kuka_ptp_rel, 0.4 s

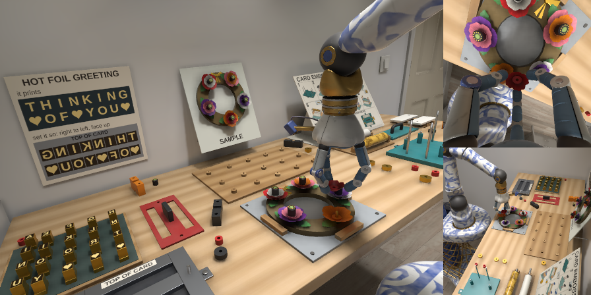R joints 49 -12 51 128 10 59 86, 349 41 87, 1 -1 -100, 1 -100 1, 36, tips 0 -27 146, 23 13 146, -22 13 146. Torso joints 426. Base. Camera 54 457 344, 83 -45 -32, -50 -86 -9

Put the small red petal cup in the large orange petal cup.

PTP_REL {A1 -2.23, A2 -5.55, A3 -2.93, A4 4.36, A5 4.07, A6 0.14, A7 -1.66}
GRIP(32.9)
